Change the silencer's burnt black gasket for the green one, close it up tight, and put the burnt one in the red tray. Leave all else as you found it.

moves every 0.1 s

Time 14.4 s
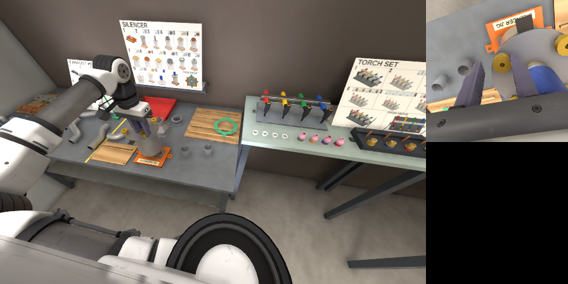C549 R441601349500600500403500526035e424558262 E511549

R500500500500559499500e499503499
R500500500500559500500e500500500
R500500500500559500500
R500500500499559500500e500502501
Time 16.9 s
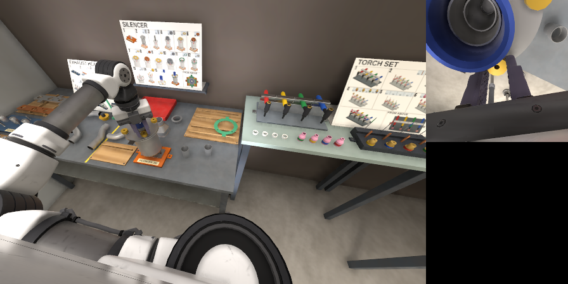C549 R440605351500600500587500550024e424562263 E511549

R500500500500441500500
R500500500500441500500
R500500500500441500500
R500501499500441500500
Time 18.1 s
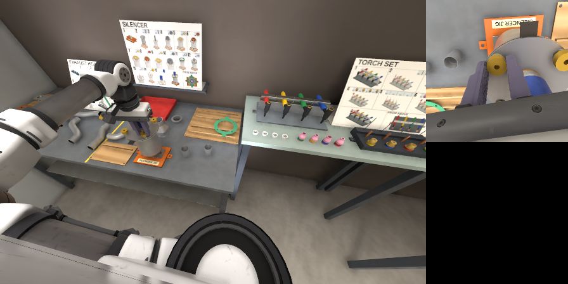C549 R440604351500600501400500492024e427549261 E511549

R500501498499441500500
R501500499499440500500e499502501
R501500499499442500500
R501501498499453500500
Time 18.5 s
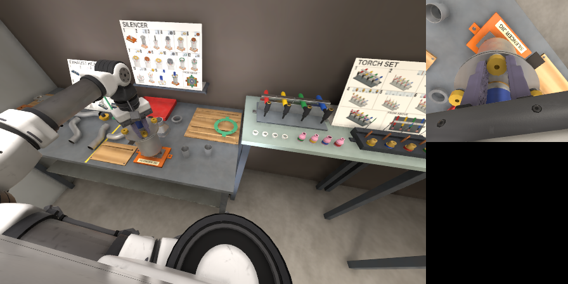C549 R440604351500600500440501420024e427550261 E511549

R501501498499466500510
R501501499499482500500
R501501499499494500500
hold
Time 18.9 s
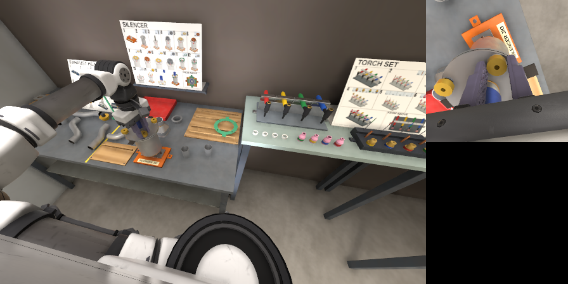C549 R440604351500600500460501408027e428547261 E511549

hold
hold
R500499500500502500500
R501495499500512500500e499503499
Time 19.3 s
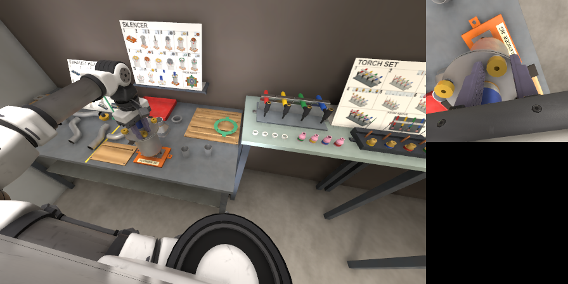C549 R440605351500600500459500409034e428547261 E511549

R501491497500525500500e498506498
R502491497500540500500e496510498
R502494497500552500500
R502498498500558500500
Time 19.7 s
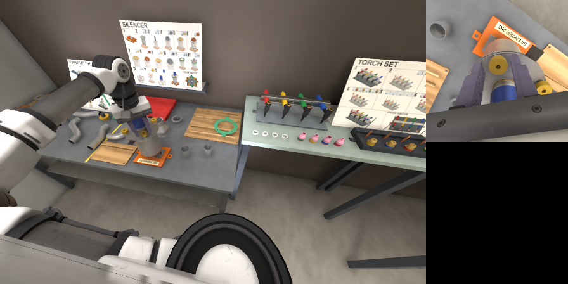C549 R441601350500600500412500453034e426551261 E511549

R500500499500559500500
R500500500500559500500
R500500500500559500500
R500500500500559500500
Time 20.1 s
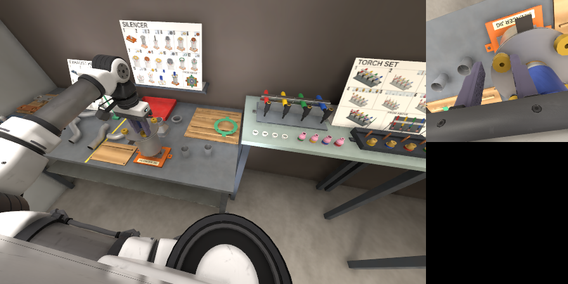C549 R441601349500600500403500526034e425557261 E511549

R500500500499559500500
R500500501499560500500e500501502
R500500500500560500500e501497500
R500500500500559500500
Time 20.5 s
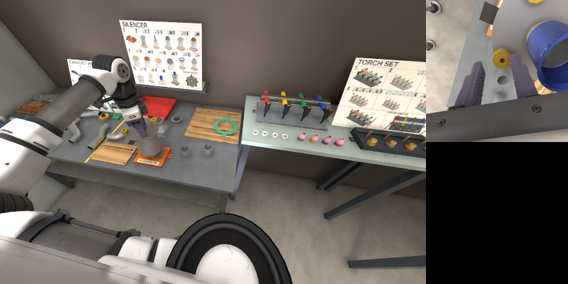C549 R441601349500600500468500595034e424558262 E511549

R500500500500559499500e500500500
R500500500499559499500e501495500
R500500499500559500500
R501500500500559500500
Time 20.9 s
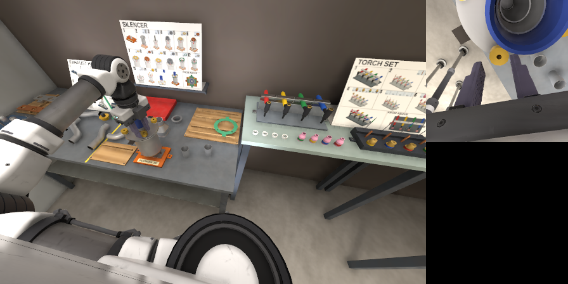C549 R441601349500600500551500586034e424559262 E511549

R500501501500559500500e501497500
R499502502500559500500
R497503502500557500500
R498507504500547500500
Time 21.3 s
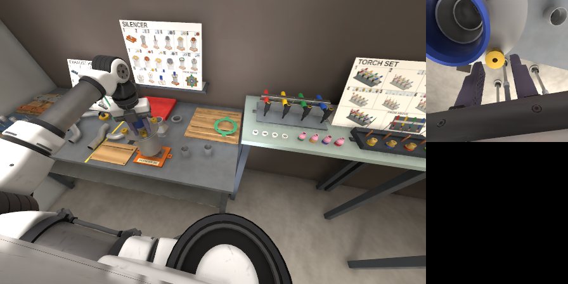C549 R440602350500600500598500520034e424561263 E511549

R498510504500535500465
R499507502500519500500
hold
hold
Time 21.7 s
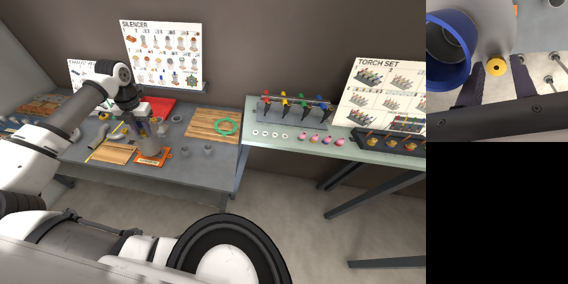C549 R440604351500600500600500497026e423564264 E511549

hold
hold
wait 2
R500500500500488500500
R500500500500474500500
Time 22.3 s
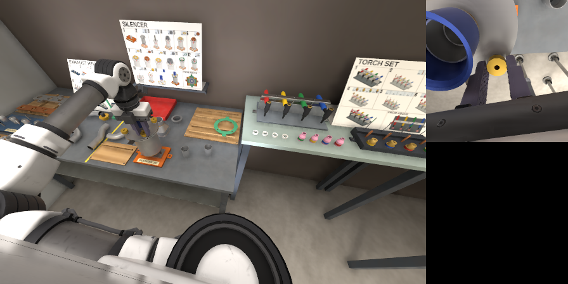C549 R440604351500600500600500503024e423563264 E511549

R500500500500459500500
R500500500500448500500e502487497
R500500500500442500500
R500500499500441500500
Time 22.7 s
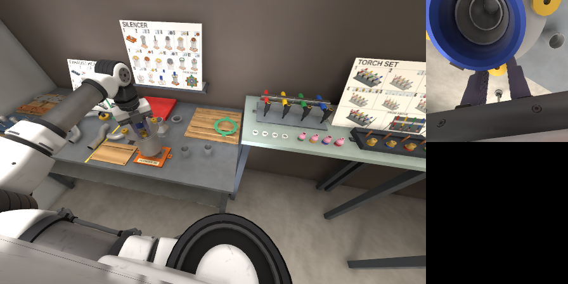C549 R440604351500600500574500567024e424559263 E511549

R500500499500441500500
R500500499500441500500
R500500499500441500500
R500500499500441500500
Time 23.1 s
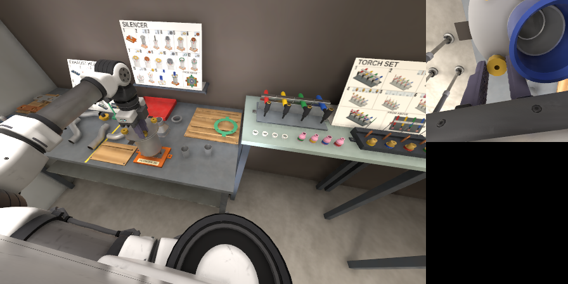C549 R440604351500600500497500600024e425554262 E511549

R500500498500440500500
R500500498500440500500
R500500498499441500500e501496499
R500500498499441500500
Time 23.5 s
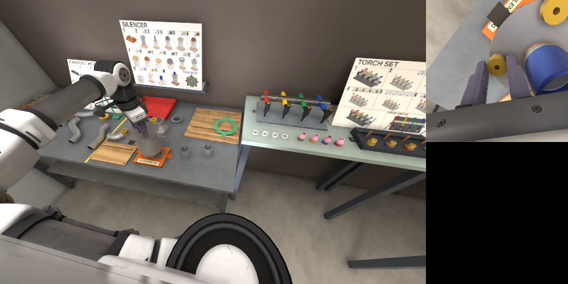C549 R440604351500600501429500570024e427550261 E511549

R500500498499441501500e500501501
R500500498499441500500e500501500
R501500499500441500500e501498500
R501500499500440500500e499502500
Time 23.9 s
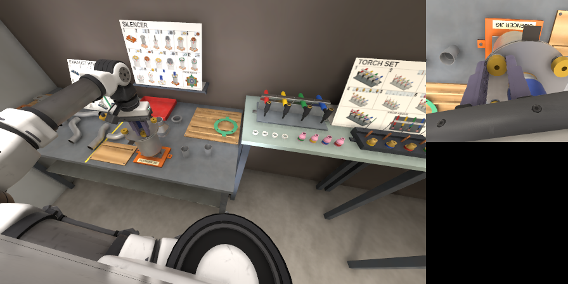C549 R440604351500600500400500492024e427549261 E511549

R501500498499440500500
R501500498499443500500e500501501
R501500498499453500500e498506501
R501500499499466500510
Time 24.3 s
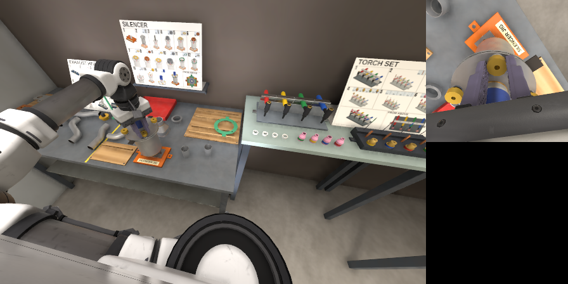C549 R440604351500600501445500416024e427550261 E511549

R501500499499482500500
hold
R501500499500499500500
R500499500500502500500
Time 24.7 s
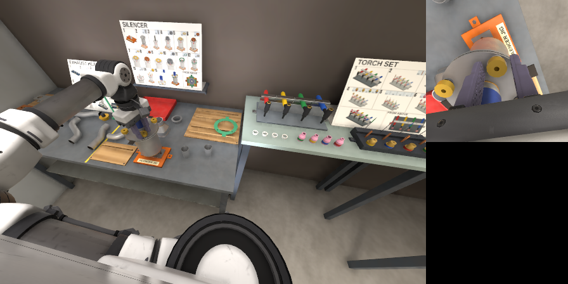C549 R440604351500600500459500409034e427549261 E511549

R500495499500512500500
R501491498500525500500
R502492497500540500500
R502495496499552500500
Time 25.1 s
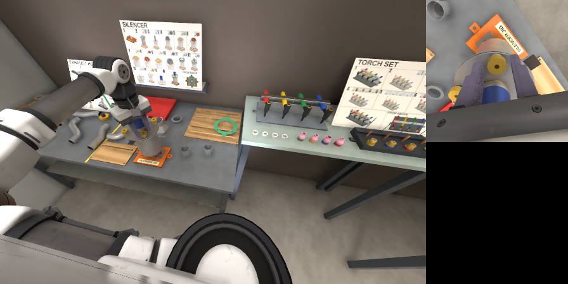C549 R441602350500600500431500428034e426551261 E511549

R502497498500558500500
R501499499500559500500
R500500500500559500500
R500500501499559500500
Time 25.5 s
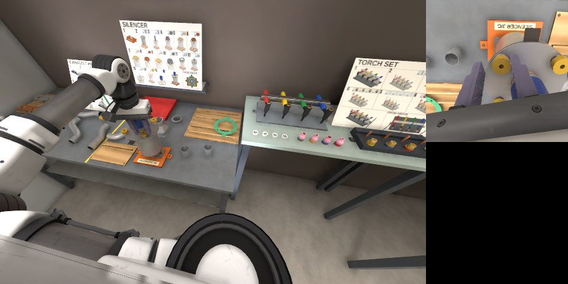C549 R441601349500600500400500494034e425556261 E511549

R500500500499560500500
R500500500500560499500e500501500
R500500500500559499500
R500500500500559500500
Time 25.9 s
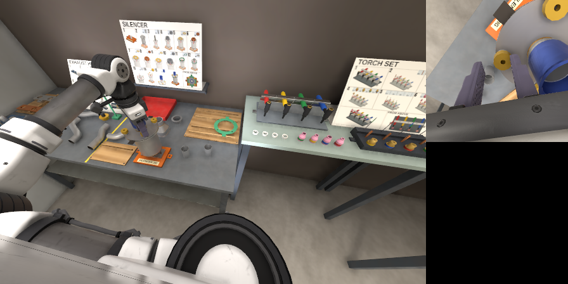C549 R441601349500600500439500579034e424558262 E511549

R500500500500559500500e500499500
R500501500500559500500e501494499
R500500500500559500500
R500500500500559500500e500501501
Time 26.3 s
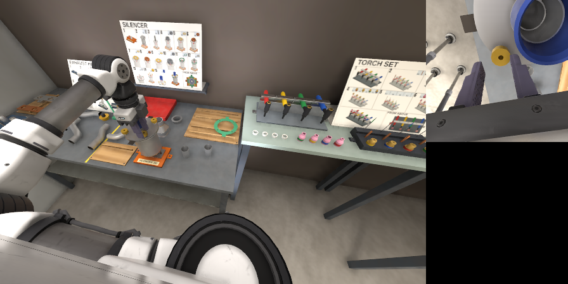C549 R441601349500600500521500598034e424559262 E511549

R499500500500559500500e501496500
R499500500500559500500
R499502502500559500500
R498504504499557500500
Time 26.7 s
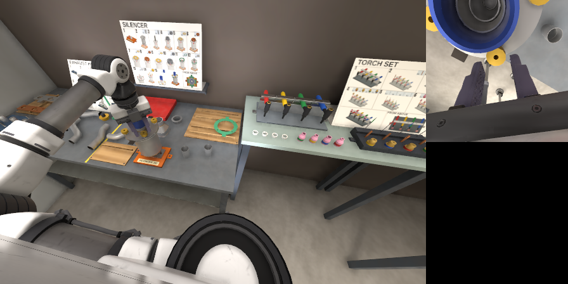C549 R441601350500600500588500548034e424561262 E511549

R498507504499548500500
R498509503500535500465
R499507501500519500500
hold
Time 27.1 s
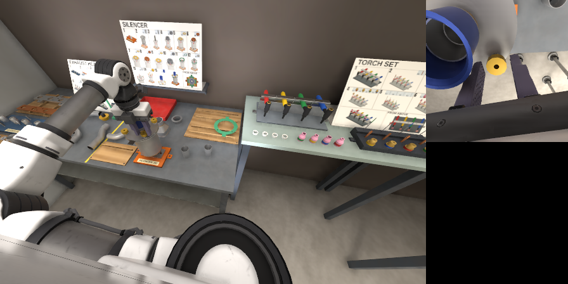C549 R440604351500600500600500497034e423565264 E511549

hold
hold
hold
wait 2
R500499500501488500500
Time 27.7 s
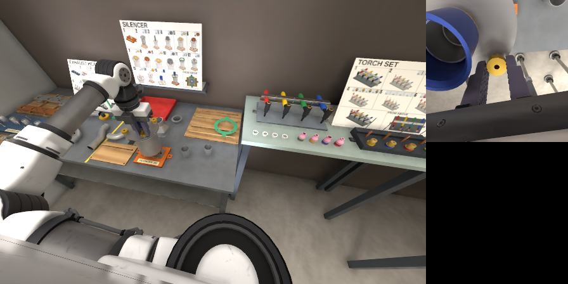C549 R440604351500600500600500496024e423565264 E511549

R500500500501474500500
R500500500500459500500
R500500500500448500500
R500500500500442500500
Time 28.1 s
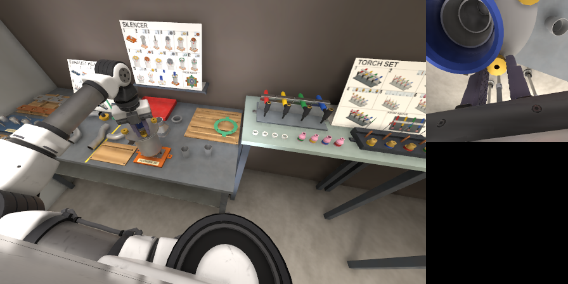C549 R440604351500600500587500549024e424563263 E511549

R500500500500440500500
R500500500500440500500e503485497
R500500500500441500500
R499500500500441500500
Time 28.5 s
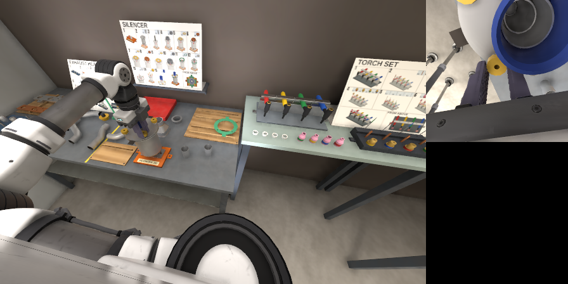C549 R440604351500600500519500598024e425557262 E511549

R499500499500441500500
R499500499500441501500
R499500499500441501500
R500500499500440501500
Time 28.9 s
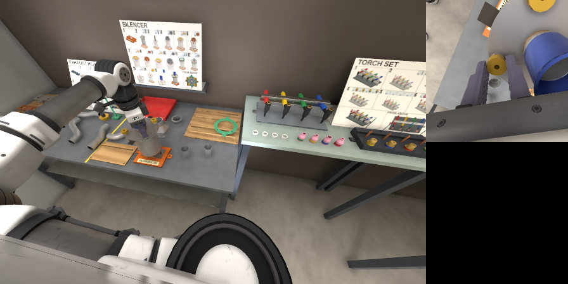C549 R440604351500600500446500584024e426551262 E511549

R500500499500440500500e502495499
R500500498500441500500e500500499
R500500498499441500500e501498500
R500500498499441500500e500500501
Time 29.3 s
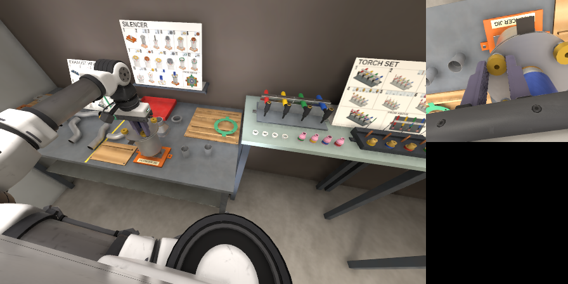C549 R440604351500600501400500502024e427549261 E511549

R500500498499441500500
R500500498499441500500e499502500
R500500498499443500500e499503501
R501500498499453500500
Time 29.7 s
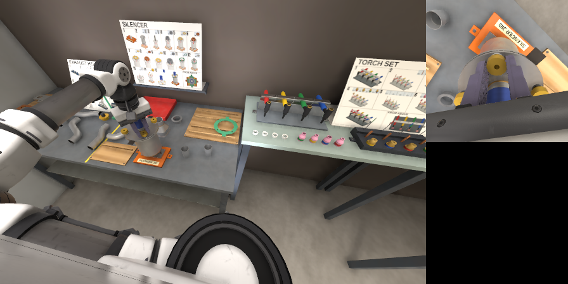C549 R440604351500600501425501433024e427550261 E511549

R501500498499466500511
R501500498499481500500
hold
hold
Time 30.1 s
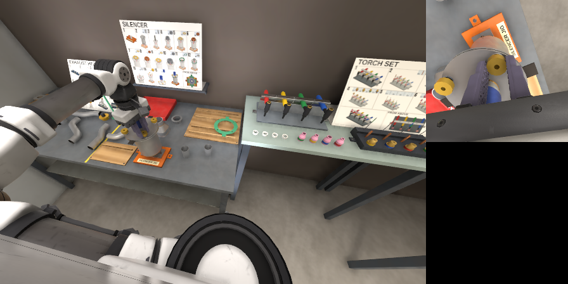C549 R440604351500600501460501408024e428547261 E511549

hold
hold
R500499501500502500500
R501495500500512500500
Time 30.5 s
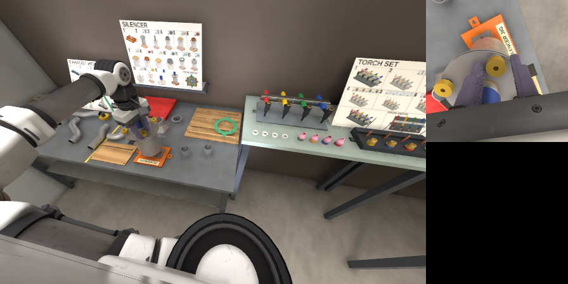C549 R440604351500600500459500409035e428547261 E511549

R502491498500525500500
R502491496500541500500
R502494496500553500500
R501498498500558500500
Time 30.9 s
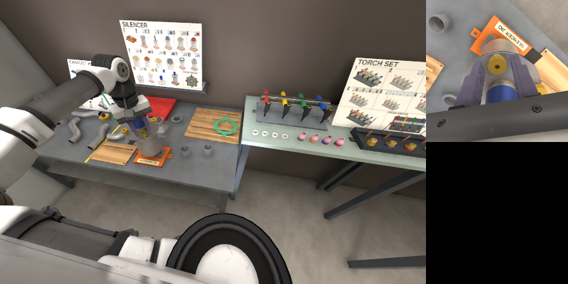C549 R441601350500600500417500444035e427550261 E511549

R500500500500559500500
R500500500500559500500
R500500500500559500500
R501500500500559500500
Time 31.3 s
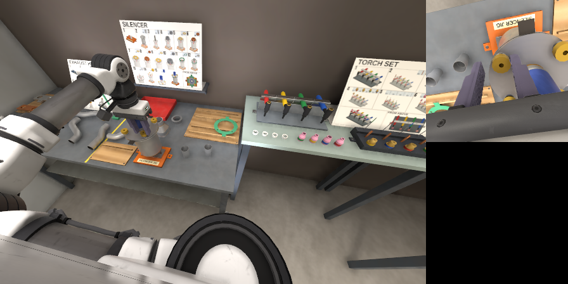C549 R441600349500600500404500526035e425556261 E511549

R500500500499559500500
R500500500499559500500e500501502
R500500500500559500500
R500500500500559500500
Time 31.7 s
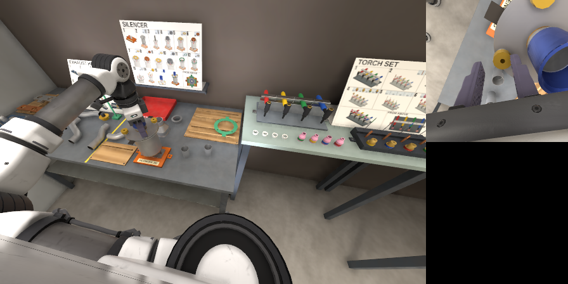C549 R441601349500600500448500585035e424559262 E511549

R500500500499559500500e501497500
R500500501499559500500e502492500
R500500500500559500500
R500500500500559499500e499504500
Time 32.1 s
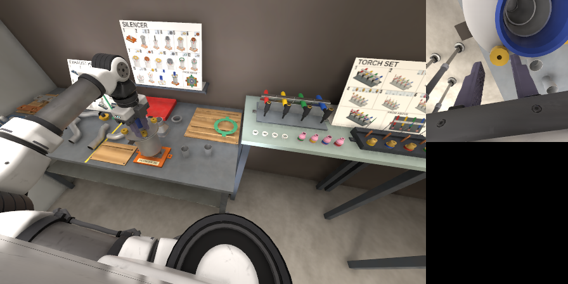C549 R441600350500600500541500591035e424559262 E511549

R500501500499559499500e501496500
R499502501500559500500
R498504503500558500500
R497507504500548500500
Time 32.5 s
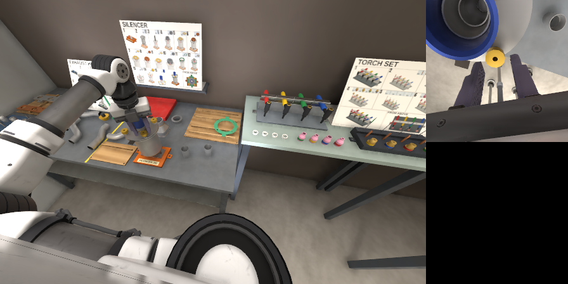C549 R440601350500600500596500529035e424561263 E511549

R498509504500534500465
R499507501500518500500
hold
R500500500500501500500
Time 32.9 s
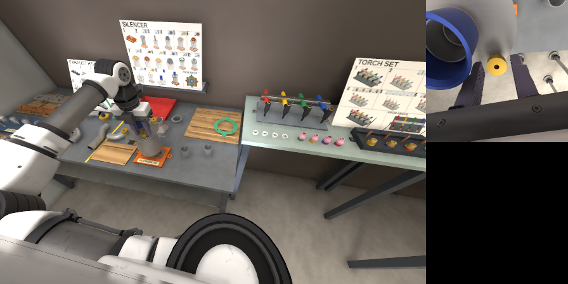C549 R440604351500600500600500497035e423564264 E511549

hold
hold
hold
hold
R500500500500488500500
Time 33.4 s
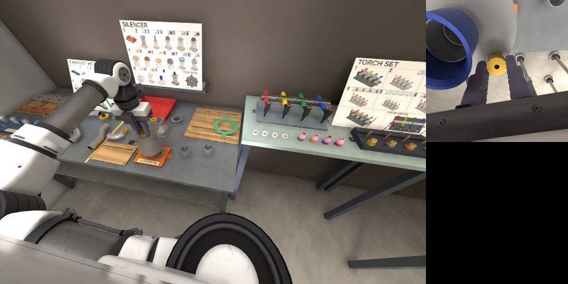C549 R440604351500600500600500497024e423564264 E511549

R500500500500474500500
R500500500500459500500
R500500500500448500500
R500500500500442500500
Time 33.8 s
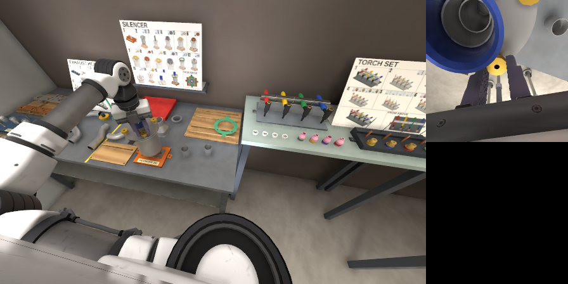C549 R440604351500600500592500540024e424561263 E511549

R500500500500441501500
R500500500500441501500e504483498
R500500500500441500500
R499500499500440500500
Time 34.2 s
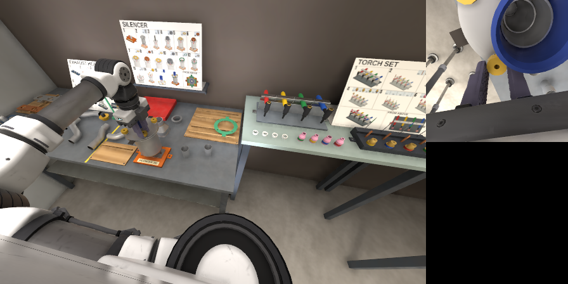C549 R440604351500600500519500598024e425555262 E511549

R499500499500440500500
R499500499500441500500
R499500499500441500500
R500500499499441501500e501497500
